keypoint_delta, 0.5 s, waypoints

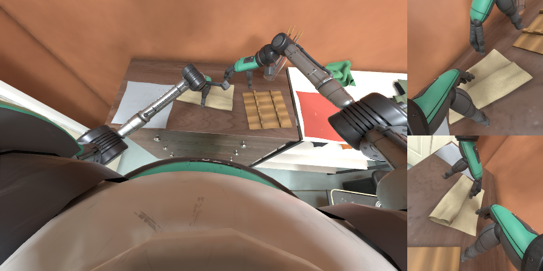R 159 498 473, 0 100 1, -95 0 32, 96, tips 15 -12 123, 21 106 124, 4 106 125, -13 107 122, -28 104 102. L 6 522 416, 0 100 -5, -23 -5 -97, 96, tips 15 12 123, 21 -105 124, 4 -106 126, -12 -107 122, -27 -101 104. Base. Head 9 66. Camera 720, 0 92 38, 100 0 0

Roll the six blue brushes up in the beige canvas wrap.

R535501495500499499500500499t500500500i500500500m500499500r500500500l500500501 L535500494t500500500i500499500m500500500r500500500l499497498 B500533500 E499500
